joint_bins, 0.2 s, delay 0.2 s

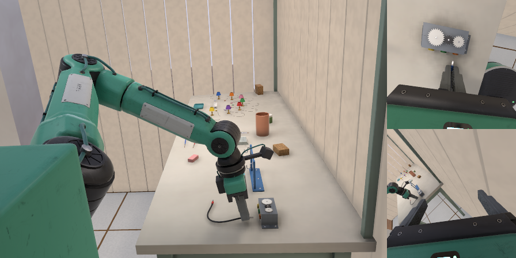R joints 47 22 -22 128 -113 79 24, 525 -33 1087, 41 84 -36, 79 -52 -31, 110. L joints 54 114 -77 123 88 -54 -167, 334 582 826, 20 1 -98, 1 -100 -1, 5. Torso joints 536. Camera 308 -167 1315, -10 94 -32, 99 8 -8

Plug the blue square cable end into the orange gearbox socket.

128 128 128 128 128 128 128 255 128 126 130 127 128 126 129 0 128
